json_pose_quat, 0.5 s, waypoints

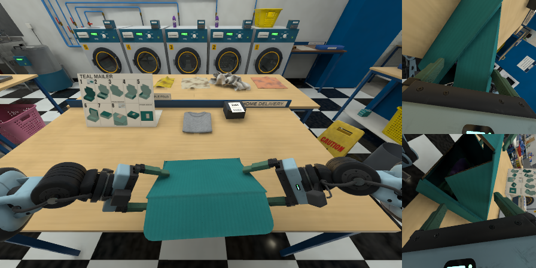R 385 -163 129, 16 80 -58, 46 46 76, 110. L 375 131 124, 21 -78 -59, 48 -44 76, 110. Base. Head 0 42. Camera 190 0 515, 74 0 -67, 0 -100 0
{"right": {"position": [0.385, -0.163, 0.129], "rotation": [0.037, -0.248, -0.853, -0.458], "gripper": 0.110}, "left": {"position": [0.375, 0.131, 0.124], "rotation": [0.454, 0.848, 0.273, -0.023], "gripper": 0.110}, "base": [0.000, 0.000, 0.000], "head": [-0.001, 0.734]}

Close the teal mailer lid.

{"right": {"position": [0.382, -0.164, 0.118], "rotation": [0.006, -0.231, -0.854, -0.467]}, "left": {"position": [0.372, 0.131, 0.113], "rotation": [0.462, 0.849, 0.256, 0.010]}}
